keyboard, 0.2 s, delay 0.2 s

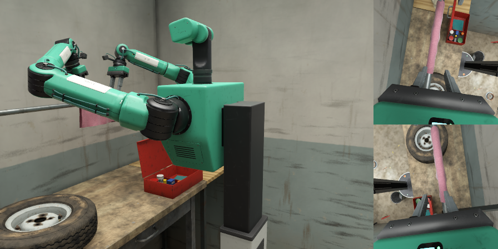R -378 80 1539, -16 94 -30, -86 1 52, 42. L -488 77 1375, 19 94 29, 85 -1 -53, 44. Base. Camera 656, 0 17 98, 100 2 0

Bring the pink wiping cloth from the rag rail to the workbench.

L> d1
